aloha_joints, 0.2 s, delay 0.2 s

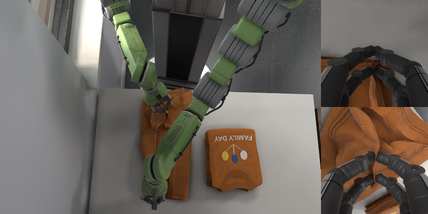R joints -30 -40 20 127 154 108 39, 273 -41 73, 18 29 -94, -74 67 7, 0, tips 21 -5 148, 18 10 148, -18 9 148, -18 -6 149. L joints -26 19 17 60 144 88 -82, 626 -19 49, 41 -1 -91, 11 -99 6, 0, tips 19 4 147, 18 -6 148, -18 -9 148, -18 6 148. Torso joints 749. Base. Camera 562 1 1203, -24 -4 -97, -17 99 0
[-0.449, 0.330, 0.304, 1.044, 2.516, 1.535, -1.435, 0.00, 0.019, 0.004, 0.147, 0.018, -0.006, 0.148, -0.018, -0.009, 0.148, -0.018, 0.006, 0.148, -0.524, -0.705, 0.354, 2.214, 2.696, 1.890, 0.689, 0.00, 0.021, -0.005, 0.148, 0.018, 0.010, 0.148, -0.018, 0.009, 0.148, -0.018, -0.006, 0.149, 0.749, 0.000, 0.000, 0.000]

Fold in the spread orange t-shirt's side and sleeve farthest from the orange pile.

[-0.450, 0.338, 0.296, 1.035, 2.519, 1.524, -1.429, 0.00, 0.019, -0.020, 0.132, 0.018, 0.031, 0.122, -0.018, 0.029, 0.123, -0.018, -0.032, 0.122, -0.558, -0.692, 0.356, 2.197, 2.678, 1.895, 0.693, 0.00, 0.019, 0.022, 0.131, 0.018, -0.028, 0.123, -0.018, -0.028, 0.123, -0.018, 0.032, 0.122, 0.749, 0.000, 0.000, 0.000]
